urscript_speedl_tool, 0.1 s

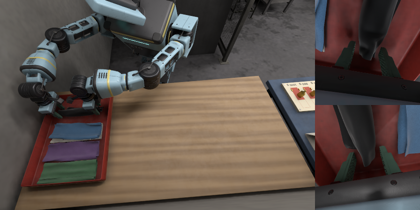R -567 716 386, 0 100 0, 8 0 -100, 48. L -361 716 404, 0 100 0, -9 0 100, 48. Base. Camera 1597, -3 86 51, 100 4 0

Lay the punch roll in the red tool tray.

speedl(in_tool([-0.011, 0.001, -0.099, 0.00, 0.00, 0.00]), a=5) # right
rq_move(144) # right
speedl(in_tool([-0.011, -0.002, -0.097, 0.00, 0.00, 0.00]), a=5) # left
rq_move(144) # left
set_base([0.000, 0.000, 0.00])
